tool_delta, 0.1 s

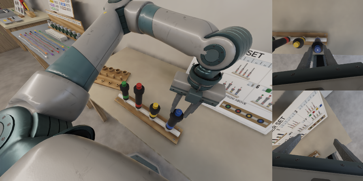R 565 149 240, 0 100 0, 9 0 -100, 128. L 171 361 193, 0 100 0, 88 0 -47, 40. Base. Camera 567, 0 77 64, 100 0 0

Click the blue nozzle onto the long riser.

R500500500500500500500 L500500499500500500508 B500500500
